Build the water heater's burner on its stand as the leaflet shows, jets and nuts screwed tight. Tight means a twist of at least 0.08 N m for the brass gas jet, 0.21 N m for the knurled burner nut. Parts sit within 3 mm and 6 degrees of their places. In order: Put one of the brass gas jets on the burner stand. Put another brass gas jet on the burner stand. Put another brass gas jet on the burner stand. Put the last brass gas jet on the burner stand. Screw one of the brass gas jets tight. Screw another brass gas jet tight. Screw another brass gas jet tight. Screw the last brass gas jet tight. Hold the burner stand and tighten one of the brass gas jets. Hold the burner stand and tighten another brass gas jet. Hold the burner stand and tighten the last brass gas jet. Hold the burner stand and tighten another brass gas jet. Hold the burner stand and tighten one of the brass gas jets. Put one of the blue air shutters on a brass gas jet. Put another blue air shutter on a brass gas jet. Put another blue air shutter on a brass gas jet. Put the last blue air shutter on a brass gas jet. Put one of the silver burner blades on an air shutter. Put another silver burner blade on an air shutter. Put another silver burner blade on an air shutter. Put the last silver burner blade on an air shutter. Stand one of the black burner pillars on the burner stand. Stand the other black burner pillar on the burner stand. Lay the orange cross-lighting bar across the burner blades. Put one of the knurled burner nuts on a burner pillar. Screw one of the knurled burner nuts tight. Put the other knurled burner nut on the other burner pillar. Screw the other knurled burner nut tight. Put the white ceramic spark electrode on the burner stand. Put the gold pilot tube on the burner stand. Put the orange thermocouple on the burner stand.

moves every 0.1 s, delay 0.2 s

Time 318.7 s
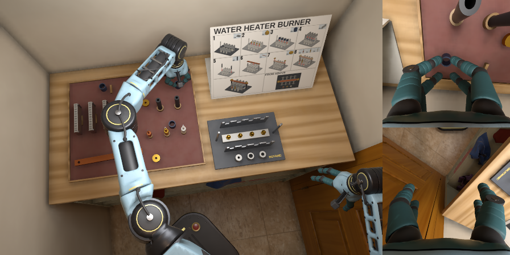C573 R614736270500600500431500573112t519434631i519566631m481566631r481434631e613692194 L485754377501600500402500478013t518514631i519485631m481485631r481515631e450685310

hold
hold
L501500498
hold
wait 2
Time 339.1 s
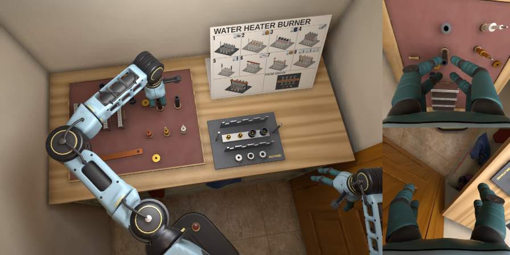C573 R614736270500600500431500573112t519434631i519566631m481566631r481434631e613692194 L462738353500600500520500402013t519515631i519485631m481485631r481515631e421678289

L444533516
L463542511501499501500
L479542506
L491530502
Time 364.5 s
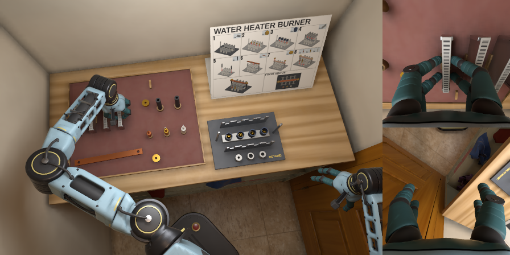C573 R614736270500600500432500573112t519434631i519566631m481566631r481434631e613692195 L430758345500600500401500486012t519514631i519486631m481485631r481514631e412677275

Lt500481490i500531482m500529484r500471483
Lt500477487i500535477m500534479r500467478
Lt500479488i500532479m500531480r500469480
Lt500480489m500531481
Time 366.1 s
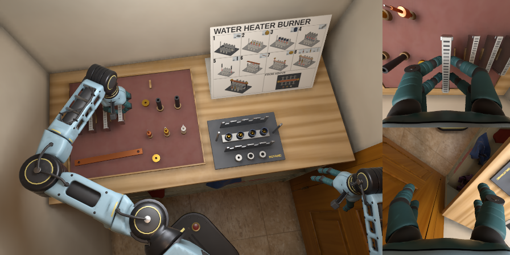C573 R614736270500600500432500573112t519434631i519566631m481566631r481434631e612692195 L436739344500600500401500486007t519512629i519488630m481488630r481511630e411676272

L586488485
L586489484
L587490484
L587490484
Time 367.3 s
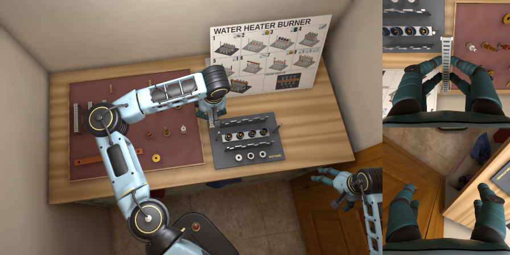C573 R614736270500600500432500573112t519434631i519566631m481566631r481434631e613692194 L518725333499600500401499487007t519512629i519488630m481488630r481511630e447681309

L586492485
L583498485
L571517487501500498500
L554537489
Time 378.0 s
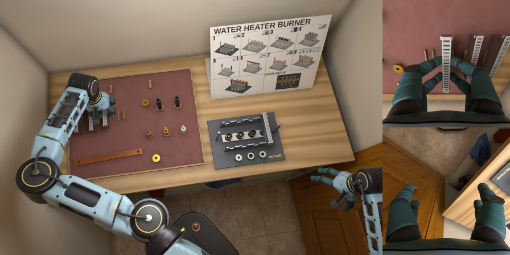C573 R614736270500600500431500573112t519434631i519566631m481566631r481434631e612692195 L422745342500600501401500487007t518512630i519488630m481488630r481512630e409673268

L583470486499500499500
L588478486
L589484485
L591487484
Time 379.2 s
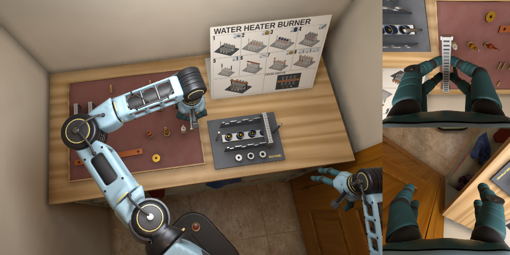C573 R614736270500600500432500573112t519434631i519566631m481566631r481434631e613692195 L503725331499600500401500486007t518512630i519488630m481488630r481512630e431678299

L591497484
L589504484
L582518485
L571531487
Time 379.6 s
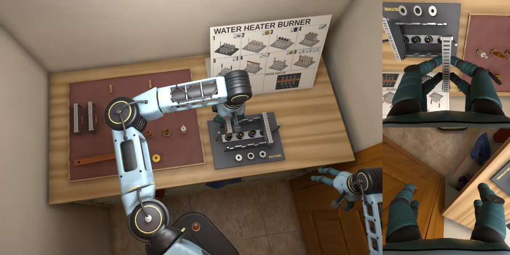C573 R615736270500600500432500573112t519434631i519566631m481566631r481434631e613692194 L532723327499600500401499486007t518512630i519488630m481488630r481512630e455682312

L551540491
L531541494
L514530497
L504517499
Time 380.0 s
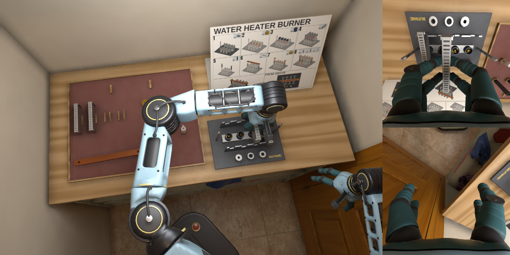C573 R615737270500600500432500573112t519434631i519566631m481566631r481434631e613692194 L554732324499600500401499486007t518512630i519488630m481488630r481512630e478686314

hold
L499502500500500499500
L499501499
hold
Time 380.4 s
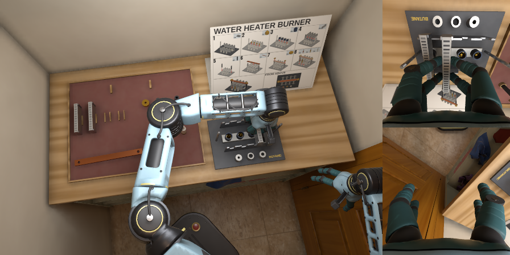C573 R615736270500600500432500573112t519434631i519566631m481566631r481434631e613692194 L557738324500600500401500486007t518512630i519488630m481488630r481512630e481689313

L499505499
L499513499501500499500
L499521499
L499525499
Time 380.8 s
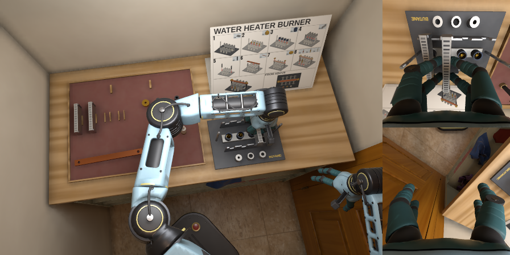C573 R615736270500600500432500573112t519434631i519566631m481566631r481434631e613692194 L557739324501600500401501486007t518512630i519488630m481488630r481512630e481689313

L499521500
hold
hold
hold
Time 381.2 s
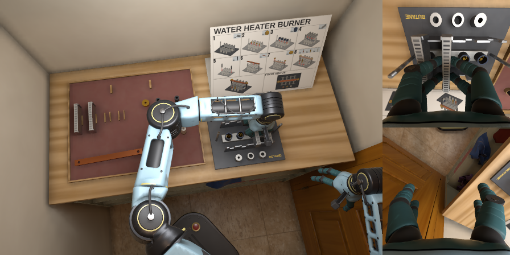C573 R615736270500600500431500573112t519434631i519566631m481566631r481434631e613692194 L556746324501600501401501486007t518512630i519488630m481488630r481512630e480692313

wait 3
L499501499
hold
hold
Lt500491497i500516493m500516493r500484493
L499501499t500501500i500500501m500501500r500501500
Lt500502500i500498500m500498500r500502500
Lt500503500i500497500m500497500r500503500
Li500498499
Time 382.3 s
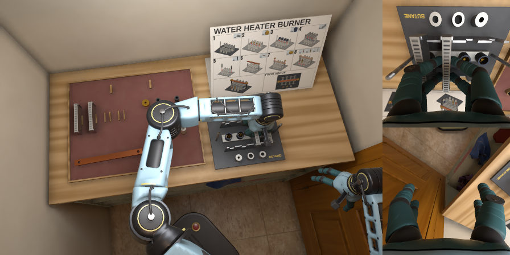C573 R615736270500600500432500573112t519434631i519566631m481566631r481434631e613692194 L556746324501600501401501486009t518513630i519488631m481487631r481513631e480692313

L499501499
Lt500499500
Lt500499500i500499500m500498500r500501500
L499496499
L499488499t500501500r500501500e499493501
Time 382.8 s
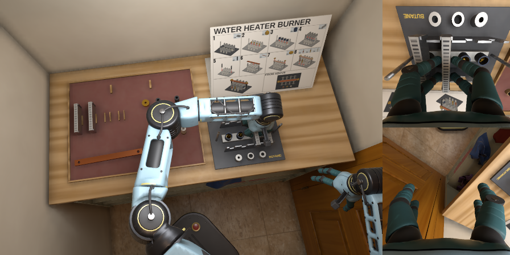C573 R615736270500600500431500573112t519434631i519566631m481566631r481434631e613692194 L556747324501600501401501486014t518515630i519484630m481484631r481516631e480692313

L500482499t500502501i500498501m500499500r500502500e500491501
L500480499t500503501m500499500e501491501
L500485499m500499500e501493501
L500491499
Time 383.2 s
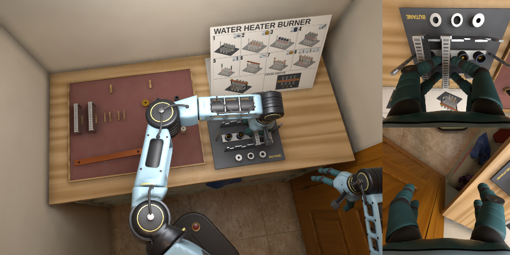C573 R615736270500600500431500573112t519434631i519566631m481566631r481434631e613692194 L556742324501600501401501486017t518517631i519483631m481483631r481518631e480690313

Lt500501500i500499500
L499499499
hold
hold
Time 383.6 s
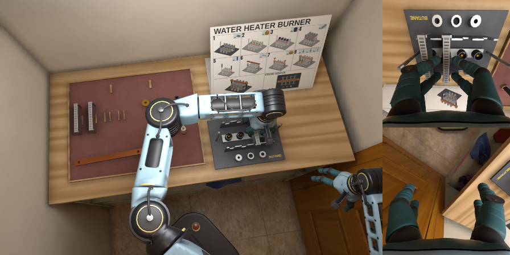C573 R615736270500600500432500573112t519434631i519566631m481566631r481434631e613692194 L556740324501600501401501486020t518518631i519482631m481482631r481518631e480689313

L487486501t500503500i500497500m500497500r500503500
L472474503
L448470506t500502500
L430477508
L417489510
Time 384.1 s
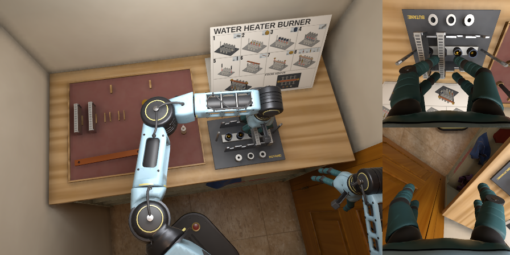C573 R615737270500600500431500573112t519434631i519566631m481566631r481434631e613692194 L552735325502600501401502486025t518521631i519480631m481480631r481520631e477688314

L412498511
L410504511
L410508510
L410510510
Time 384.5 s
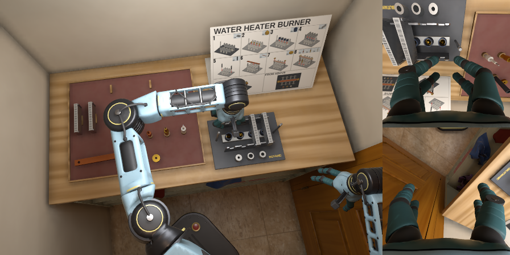C573 R614736270500600500431500573112t519434631i519566631m481566631r481434631e613692194 L522731328502600501401503486026t518521631i519479631m481479631r481521631e447683309

L410510510
L410510510
L410510510e452483449
L411510510e461485450
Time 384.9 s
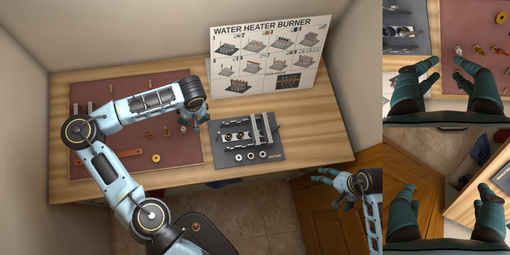C573 R614736270500600500431500573112t519434631i519566631m481566631r481434631e613692194 L493734331502600501401502486026t518521631i519479631m481479631r481521631e425677294

L411510510499500501500
L411510510
L411510509
L411510510
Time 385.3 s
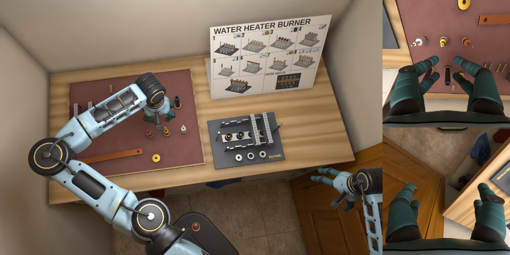C573 R614737270500600500431500573112t519434631i519566631m481566631r481434631e613692195 L468737334502600500401502486026t518521631i519479631m481479631r481521631e416673281

L411510510e489498473
L411511510
L412512510
L416514509501500502500
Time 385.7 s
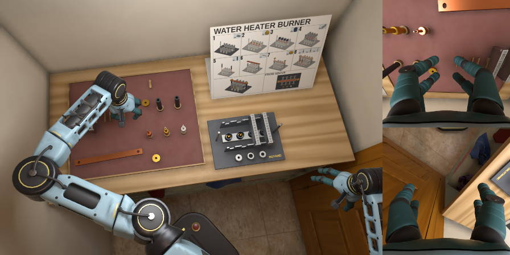C573 R614736270500600500432500573112t519434631i519566631m481566631r481434631e613692194 L436741338502600500401502486026t518521631i519479631m481479631r481521631e409670268

L422515509
L437517507
L453518506
L472514503
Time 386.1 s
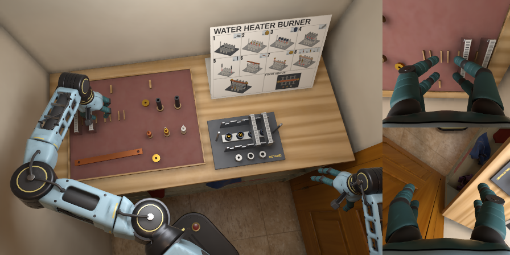C573 R614736270500600500432500573112t519434631i519566631m481566631r481434631e613692194 L410745340502600500401502486026t518521631i519479631m481479631r481521631e409672266

hold
hold
hold
hold
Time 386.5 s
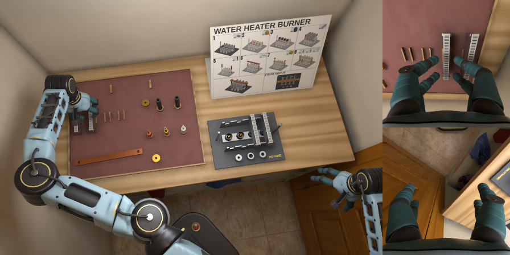C573 R614736270500600500431500573112t519434631i519566631m481566631r481434631e613692195 L403749341501600500401501486026t518521631i519479631m481479631r481521631e409673268

hold
hold
hold
L501500499
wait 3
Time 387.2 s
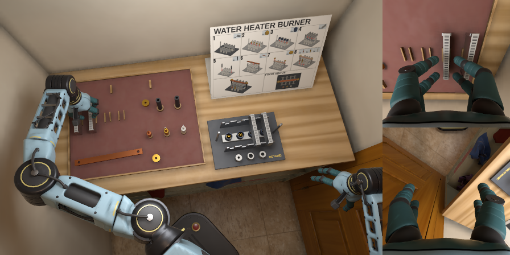C573 R614736270500600500431500573112t519434631i519566631m481566631r481434631e613692195 L403749341500600500401500486026t518521631i519479631m481479631r481521631e409673268

L500511498
L500522497499501500500
L500528497
L499526497
L499517498
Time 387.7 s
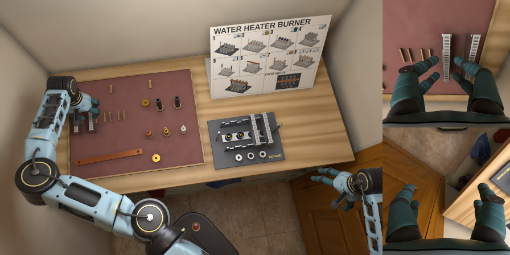C573 R614736270500600500432500573112t519434631i519566631m481566631r481434631e613692195 L403753341500600500401500487026t518521631i519479631m481479631r481521631e410674269

hold
L500503499
Lt500495500i500505500m500505500r500496500
hold
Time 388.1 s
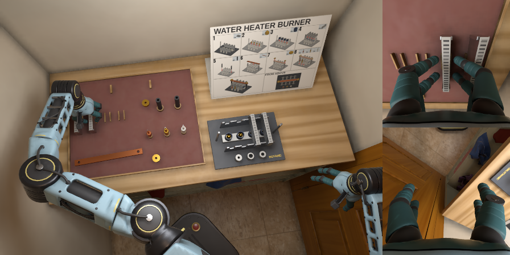C573 R614736270500600500431500573112t519434631i519566631m481566631r481434631e613692195 L403758341500600499401500487026t518521631i519479631m481479631r481521631e410675270

Lt500495500i500505500m500505500r500496500
Lt500495500i500505500m500505500r500496500
Lt500496500i500505500m500505500r500496500
Lr500496500
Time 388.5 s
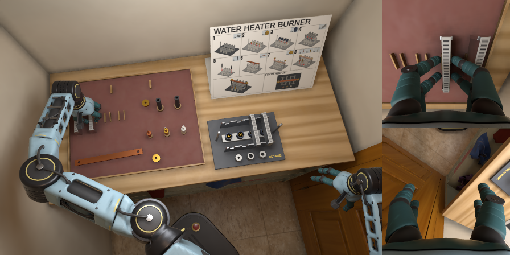C573 R614736270500600500432500573112t519434631i519566631m481566631r481434631e613692195 L403758341500600499401500487017t518516631i519483631m481483631r481518631e410675270

Lt500495498i500507497m500507497r500494498
Lt500486493i500520490m500519490r500481491
Lt500481490i500528484m500528484r500473485
Lt500483492i500525486m500524487r500476487
hold
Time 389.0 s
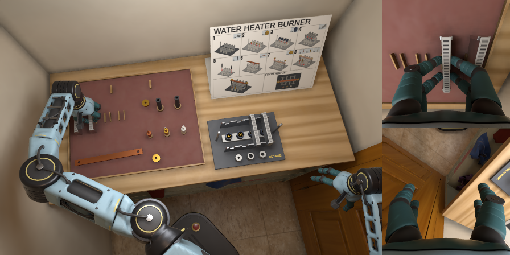C573 R614736270500600500431500573112t519434631i519566631m481566631r481434631e613692195 L403758341500600499401500487008t518512630i519488630m481488630r481513630e410675270

Lt500484492i500526485m500525486r500476487
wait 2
L500483499
L503465498
L512444497
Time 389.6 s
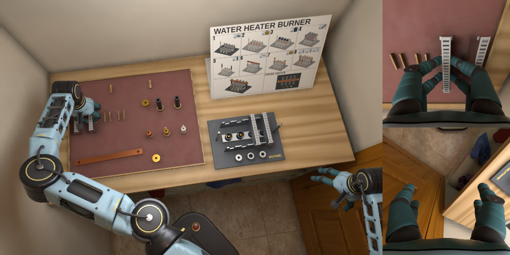C573 R614736270500600500432500573112t519434631i519566631m481566631r481434631e613692195 L403758341500600499401500487008t518512630i519488630m481488630r481512630e410675270

L525436495e496484483
L546444492e497486485
L565460489500499500500e498491489
L579477487e501492499
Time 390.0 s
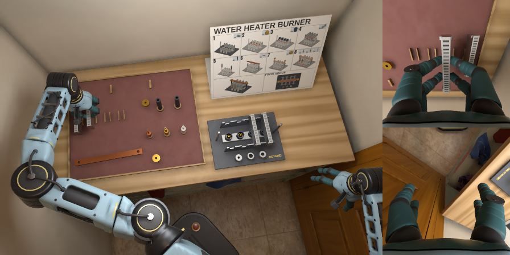C573 R614736270500600500431500573112t519434631i519566631m481566631r481434631e612692195 L409739340500600500401500487008t518512630i519488630m481488630r481512630e409670265

L585486487e503496507
L587490486
L588492486
L588492485
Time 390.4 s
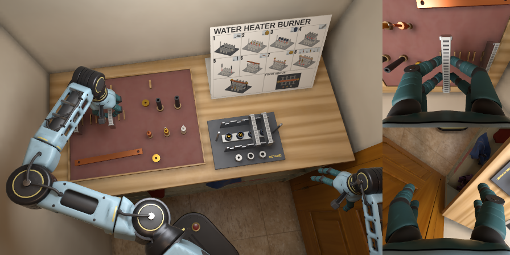C573 R614736270500600500432500573112t519434631i519566631m481566631r481434631e613692195 L432733337499600500401499486008t518512630i519488630m481488630r481512630e409668264

L589493485500500499500
L589493485
L589493485
L588492485
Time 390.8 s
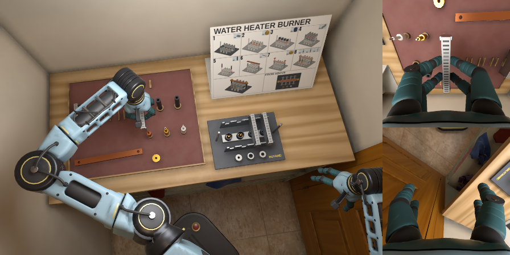C573 R614736270500600500431500573112t519434631i519566631m481566631r481434631e613692195 L464730333499600500401499486008t518512630i519488630m481488630r481512630e413669276

L588492485
L588492485
L588492485
L588492485e567527549
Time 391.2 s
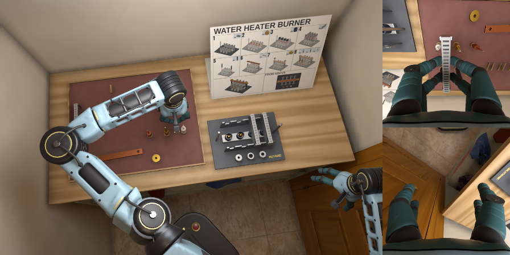C573 R614736270500600500432500573112t519434631i519566631m481566631r481434631e613692195 L488728330499600500401499486008t518512630i519488630m481488630r481512630e421673289

L588492485e572522542
L588492485
L586495486501500499500
L577510487
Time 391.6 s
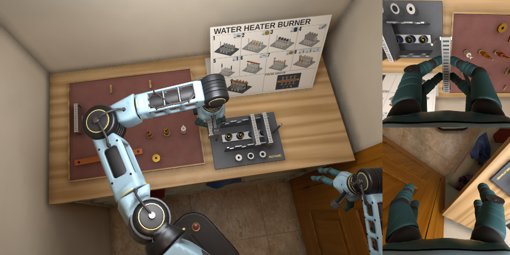C573 R614737270500600500432500573112t519434631i519566631m481566631r481434631e613692194 L521725326499600499401499486008t518512630i519488630m481488630r481512630e448684309

L564526488
L542539492t500483492i500527484r500475486
L523542495
L508531498
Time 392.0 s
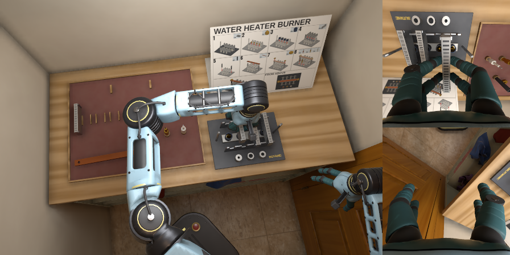C573 R615737270500600500432500573112t519434631i519566631m481566631r481434631e613692194 L543730322499600500401499486008t518512630i519488630m481488630r481512630e469689314

hold
hold
L499502499
hold
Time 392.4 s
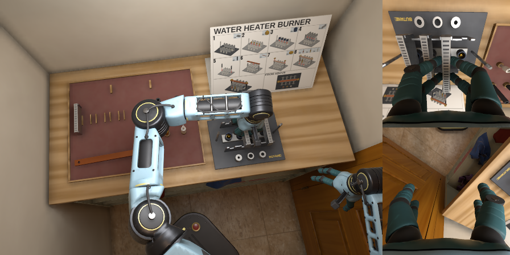C573 R615736270500600500432500573112t519434631i519566631m481566631r481434631e613692194 L546738322500600500401500486007t518512630i519488630m481488630r481512630e470691313

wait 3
L499500499
hold
hold
L499509500500501499500
L498517501
L498524501500501499500
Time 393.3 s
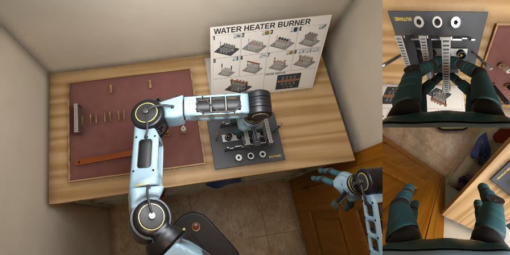C573 R615736270500600500431500573112t519434631i519566631m481566631r481434631e613692194 L545738322500600500401500486007t518512630i519488630m481488630r481512630e470691313

L498524500
L499517499
hold
hold
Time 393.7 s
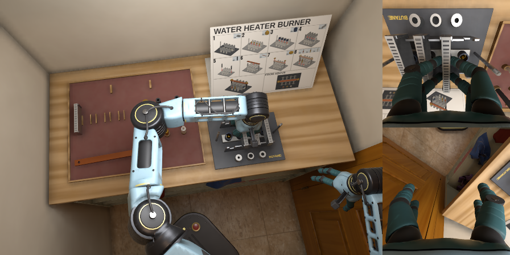C573 R615736270500600500431500573112t519434631i519566631m481566631r481434631e613692194 L545745323501600500401501487007t518512630i519488630m481488630r481512630e469694313

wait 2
L499501499t500492496i500514493m500514494r500487494
Lt500499500i500499500m500501500r500501500
Lt500502500i500498500m500498500r500502500
Lt500503500i500497500m500497500r500503500
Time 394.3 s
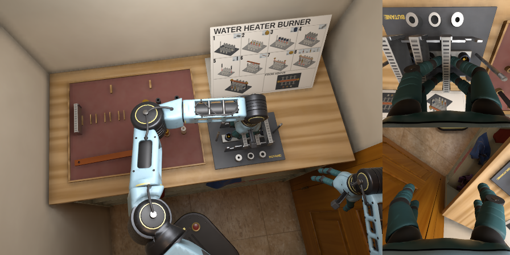C573 R615736270500600500432500573112t519434631i519566631m481566631r481434631e613692194 L545746322501600500401501487009t518513630i519487630m481487630r481513630e469694313

hold
hold
Lr500500499
L500500499t500502500i500498500m500498500r500501500
L500496499t500502501r500502501
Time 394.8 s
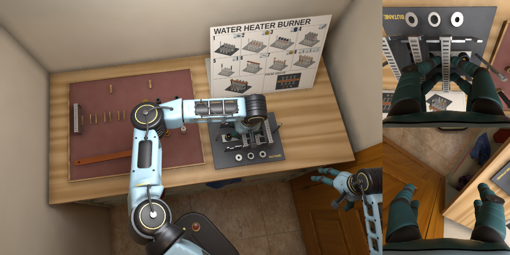C573 R615736270500600500431500573112t519434631i519566631m481566631r481434631e613692194 L545747322501600500401501487015t518515630i519484630m481485631r481516630e469694313

L500488499t500502501m500498501
L500482499m500498500r500502501
L499480499t500501500
L500484499m500499500
hold
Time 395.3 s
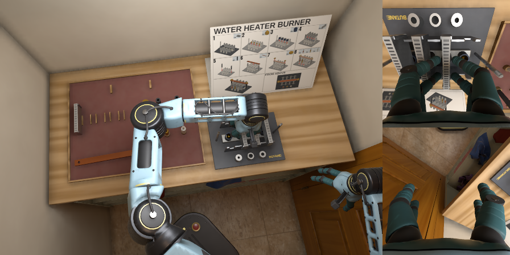C573 R615736270500600500431500573112t519434631i519566631m481566631r481434631e613692194 L545743322501600500401501487019t518518631i519482630m481482631r481518631e469693313

hold
hold
hold
L486486501t500503500i500497500m500497500r500503500
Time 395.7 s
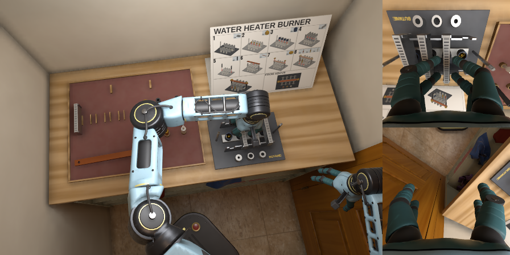C573 R615736270500600500432500573112t519434631i519566631m481566631r481434631e613692194 L545740322501600500401501487020t518518631i519482630m481482631r481518631e469692313

L470473503
L447470506m500498500e449480495
L428478507
L416490509
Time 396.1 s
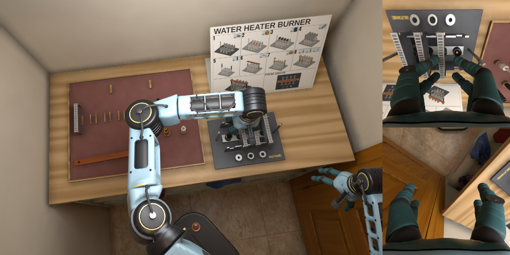C573 R615737270500600500431500573112t519434631i519566631m481566631r481434631e613692194 L540735323501600500401501487025t518521631i519480631m481479631r481520631e466691313

L410499509
L409504510
L409507510
L409509510
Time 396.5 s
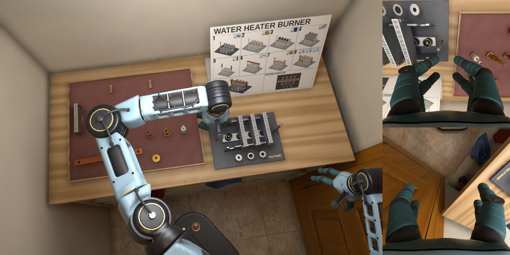C573 R614736270500600500431500573112t519434631i519566631m481566631r481434631e613692194 L510731326502600501401502487026t518521631i519479631m481479631r481521631e437681303

L409510509e448471444
L409510509e458474444
L410509509e466479446
L410510509e474483450
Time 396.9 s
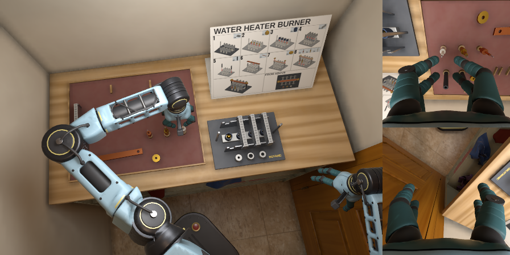C573 R614736270500600500431500573112t519434631i519566631m481566631r481434631e613692194 L485734329502600500401502487026t518521631i519479631m481479631r481521631e422673290

L410510509500500501500e481487457
L409510510e485489461
L409510510e489495469
L409510510
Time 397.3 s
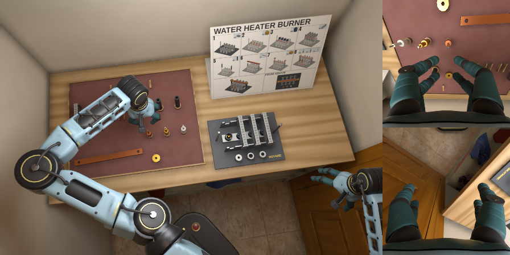C573 R614736270500600500431500573112t519434631i519566631m481566631r481434631e613692195 L452737332502600500401502487026t518521631i519479631m481479631r481521631e411666270

L410510510
L410511509500500502500
L411512509
L414514509
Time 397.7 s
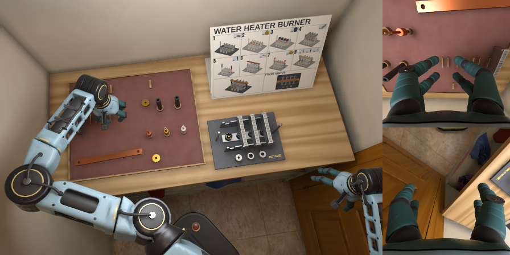C573 R614736270500600500432500573112t519434631i519566631m481566631r481434631e613692194 L426740335502600500401502487026t518521631i519479631m481479631r481521631e409666264

L421515509
L435517507
L452518506
L471514503
